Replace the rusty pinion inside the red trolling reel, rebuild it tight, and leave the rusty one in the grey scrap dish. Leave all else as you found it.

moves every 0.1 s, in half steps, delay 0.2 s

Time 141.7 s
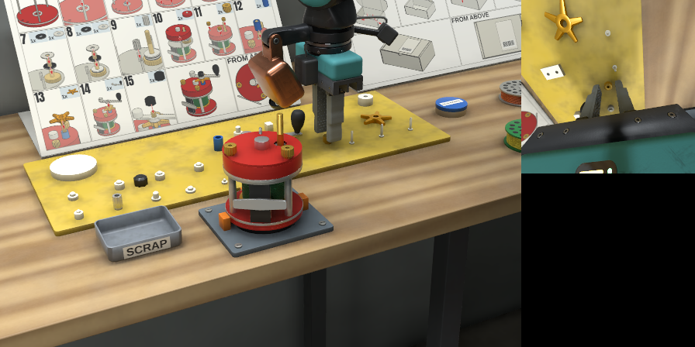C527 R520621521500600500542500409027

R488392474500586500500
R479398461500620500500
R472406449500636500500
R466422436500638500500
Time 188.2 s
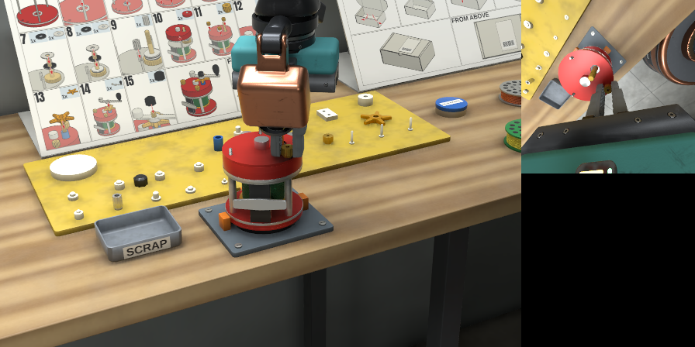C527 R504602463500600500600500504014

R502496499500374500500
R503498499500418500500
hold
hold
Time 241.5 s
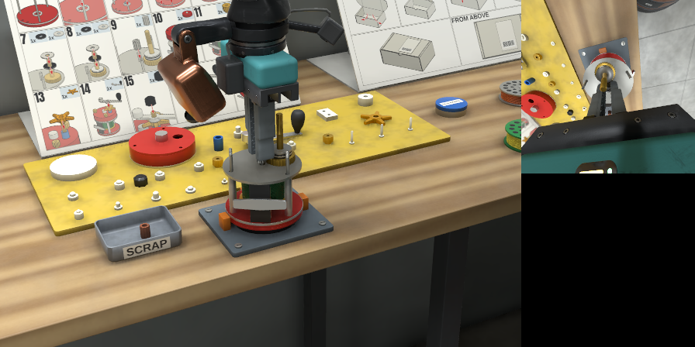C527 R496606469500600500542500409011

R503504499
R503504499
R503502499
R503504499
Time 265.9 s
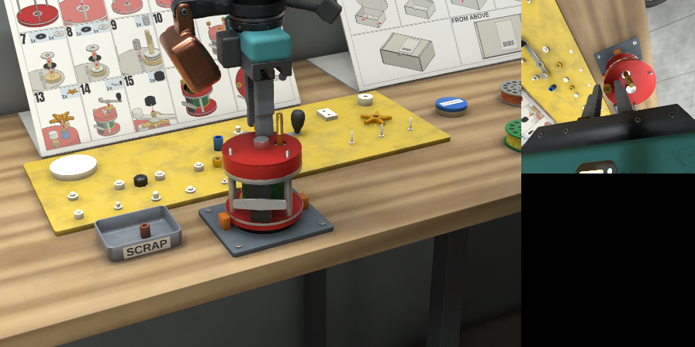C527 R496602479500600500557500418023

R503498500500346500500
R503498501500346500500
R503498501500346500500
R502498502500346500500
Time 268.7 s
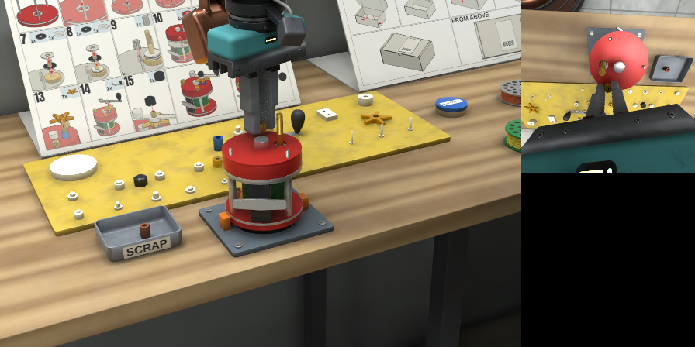C527 R496602479499600500412499453014

R503498496500656500500
R502498496500656500500
R503498497498656500500
R503498496498656501500
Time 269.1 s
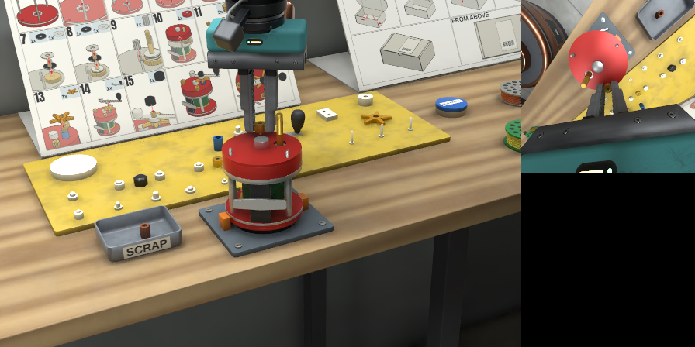C527 R496602479500600501405500533014

R502498496498654501500
R503498497500626500500
R502498497500582500500
hold
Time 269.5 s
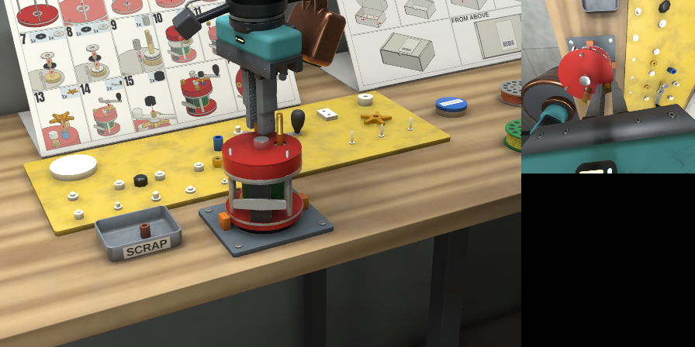C527 R496602479500600501460499592014

hold
hold
hold
R502498500500500500500
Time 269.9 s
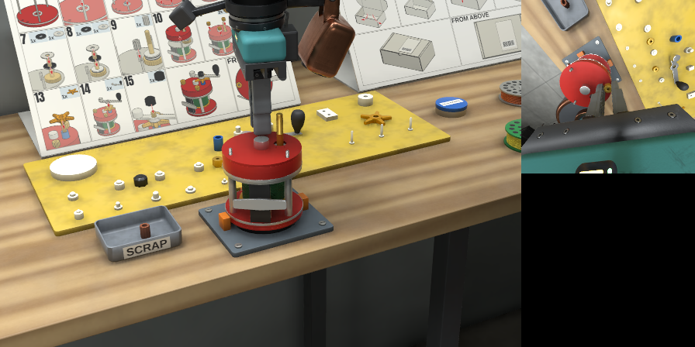C527 R496602479500600501485499599014

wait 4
R502498500500500500500
hold
hold
hold
R502498498498460500510
R502498498498420500500
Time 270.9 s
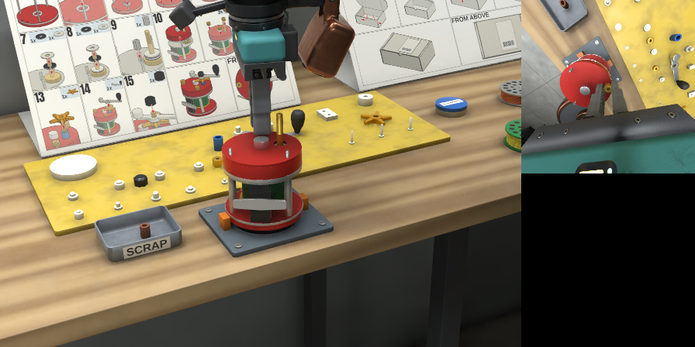C527 R496602479500600501485499599014

R502498498498382500500
R502496499500362500500
R503496499499354502500
R501496498499350502500
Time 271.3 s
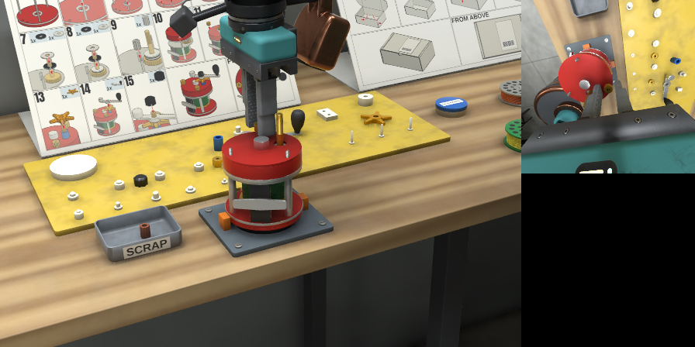C527 R496602479501600500440500580024

R501498499500348500500
R502498499500346500500
R502498499501346502500
R504496500500346502500
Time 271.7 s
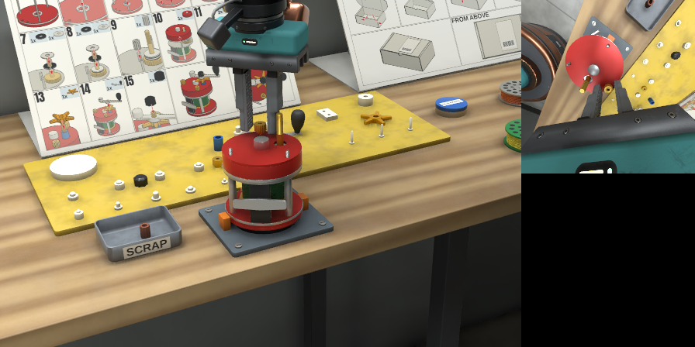C527 R496602479501600500401501512024

R504496500500348502500
R504496501500348500500
R502498501500348500500
R502498501500346500500
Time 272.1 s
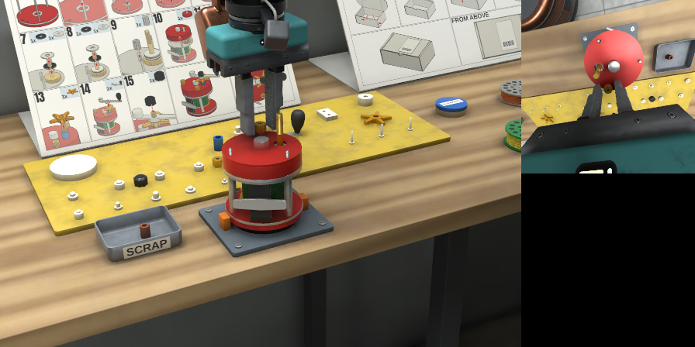C527 R496602479500600500430500429024

R503498500500346500500
R502498499500346500500
R504498499498346501500
R502498500498348500500
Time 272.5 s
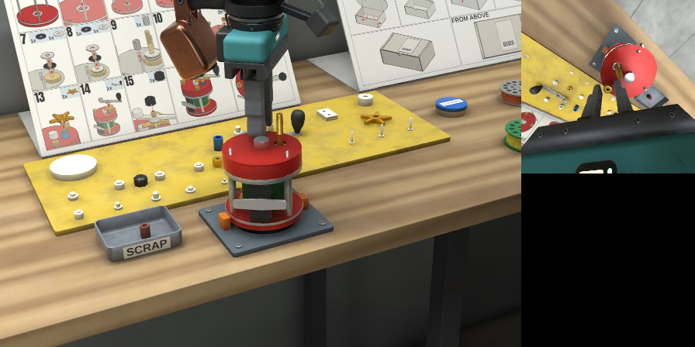C527 R496602479500600500494500400024

R504498501498348500500
R502496501500348500500
R503496499500346500500
R503496500500346500500
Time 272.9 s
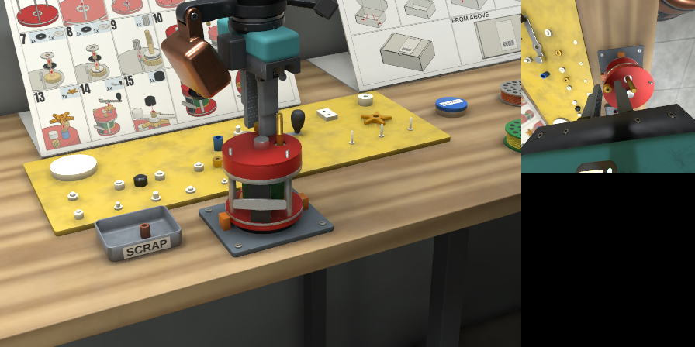C527 R496602479500600500568500427024

R503498500500346500500
R502498499500346500500
R502498500500348500500
R502496500500348500500
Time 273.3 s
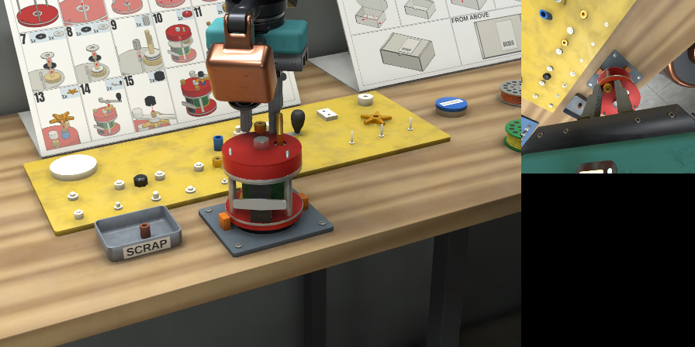C527 R496602479500600500600500500024

R502496500500364500500
R502496501500406500500
R503498499500466500486
R503498500500538500500
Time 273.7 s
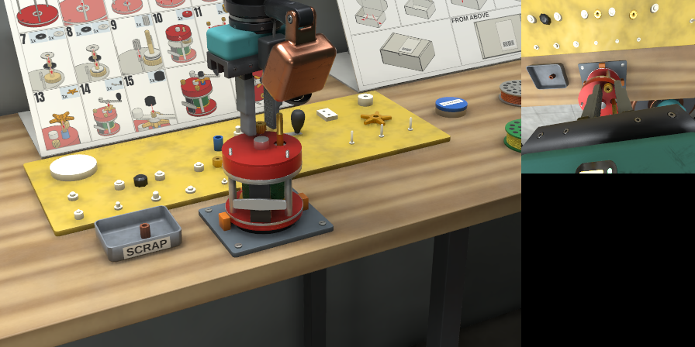C527 R496602479500600500574500567024

R503498500500596500500
R503498500500634500500
R503498499500650500500
R503498499500654500496
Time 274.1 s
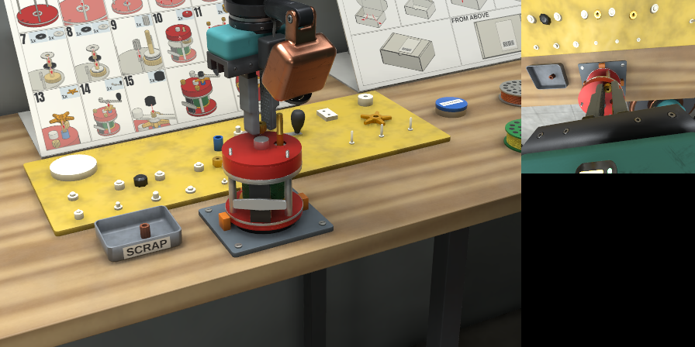C527 R496602479500600500595500531014

R502498498500654500504
R502498498500654500500
R504498499500656500500
R504498498500656500500
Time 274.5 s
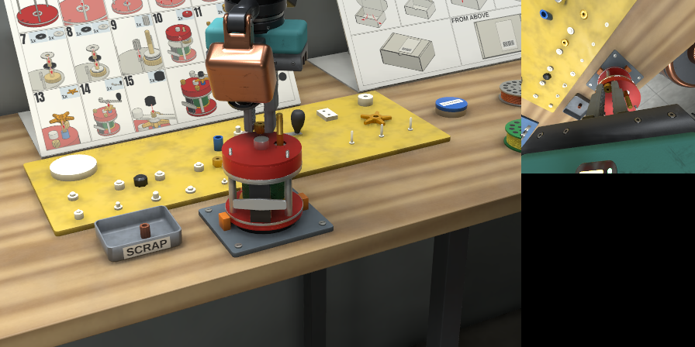C527 R496602479500600500587500451014

R503498498500656500500
R503498500500656500500
R503498499500656500500
R503498499500656500500
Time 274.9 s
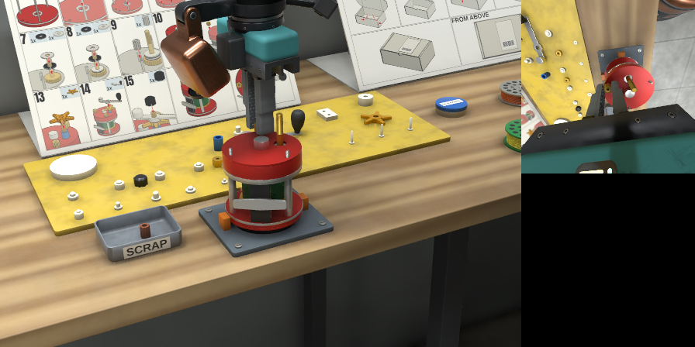C527 R496602479500600500533500406014

R504498499502656500500
R504498498502656500500
R504498499500656500500
R504498498500656500500
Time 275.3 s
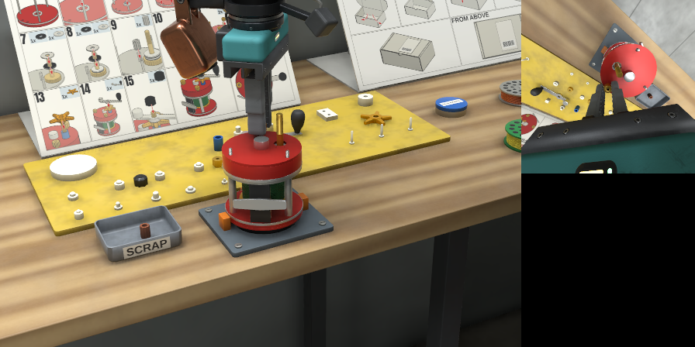C527 R496602479500600500444500417014

R503498497500656500500
R504498498500654500500
R504498497500654500500
R502498499500656500500
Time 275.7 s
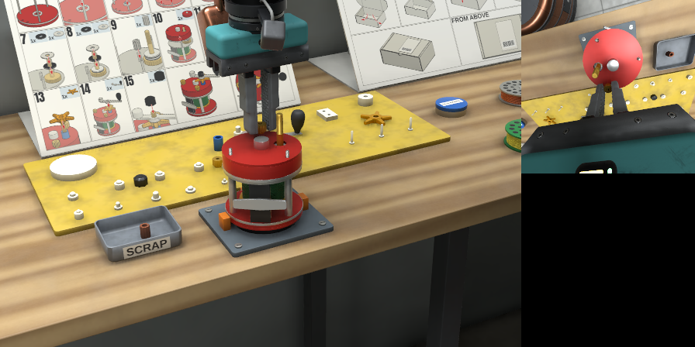C527 R496602479500600500403500476014

R502498498500656500500
R504498497500656500500
R503498497500656500500
R503498498500656500500
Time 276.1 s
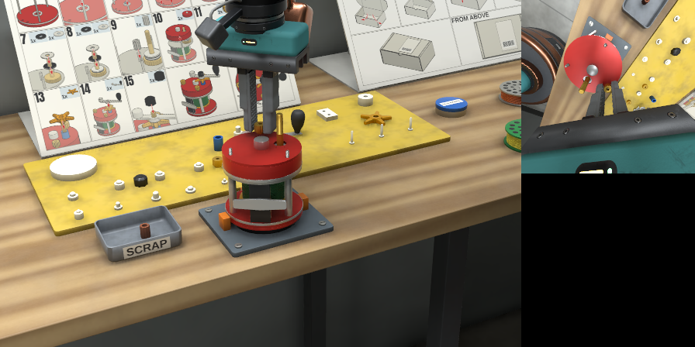C527 R496602479500600500422500563014

R503498497500638500500
R501498498500596500500
R503498499500534500510
R502498499500462500500
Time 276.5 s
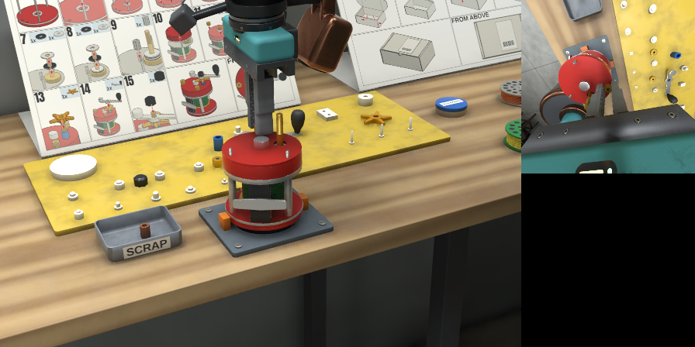C527 R496602479500600500476500597014

R502498498500404500500
R502498499498368500500
R503498499500354500500
R503498499500350500500
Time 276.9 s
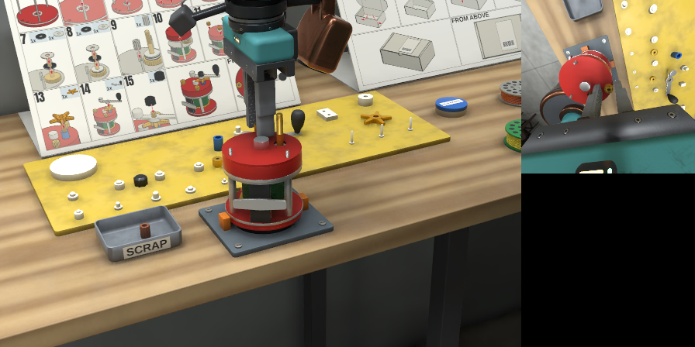C527 R496602479500600500447500585024

R503496500500348500500
R503496500500346500500
R503496501500346500500
R502498502500346500500
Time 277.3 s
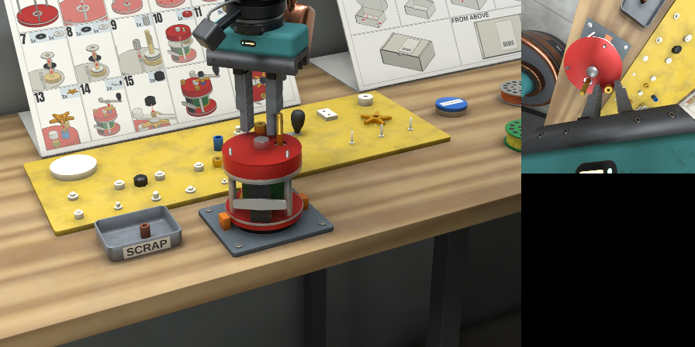C527 R496602479500600500401500510024

R502498500500348500500
R502498500500348502500
R503496499499348502500
R503496500499346502500
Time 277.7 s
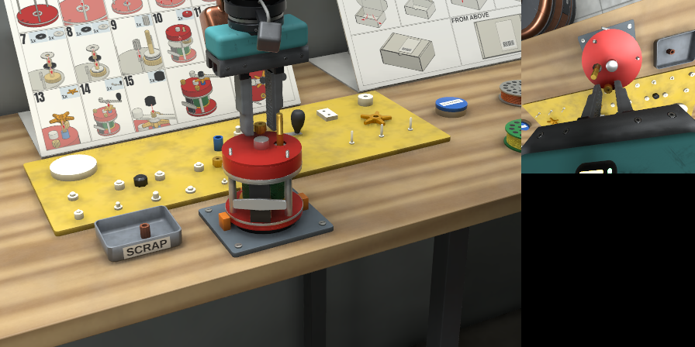C527 R496602479500600500418501443024

R503496500500346500500
R503498501500346500500
R502498499500346500500
R504498499500348500500
